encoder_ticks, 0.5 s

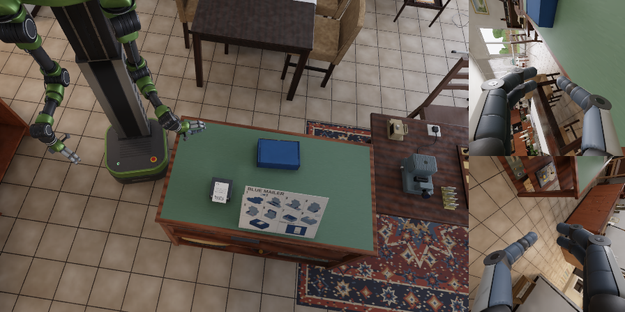R joints 7 -12 114 5 -97 -55, 449 -169 184, 48 54 -69, 44 53 72, 29, tips 0 -23 146, 12 23 147, -12 22 147. L joints 23 -11 103 -26 -87 71, 339 517 176, -9 91 -41, -1 -41 -91, 30, tips 0 24 145, 12 -23 146, -12 -22 147. Torso joints 789. Base. Camera 1276 467 1797, -41 11 -90, 16 99 5
2124,1908,3341,2105,941,1423,29,0,-23,146,12,23,147,-12,22,147,2306,1922,3223,1758,1063,2858,30,0,24,145,12,-23,146,-12,-22,147,789,0,0,2048

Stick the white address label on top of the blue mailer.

2124,1910,3340,2105,940,1423,29,0,-23,146,12,23,147,-12,22,147,2305,1924,3221,1757,1063,2858,29,0,24,145,12,-23,147,-12,-22,146,789,89,-28,2058
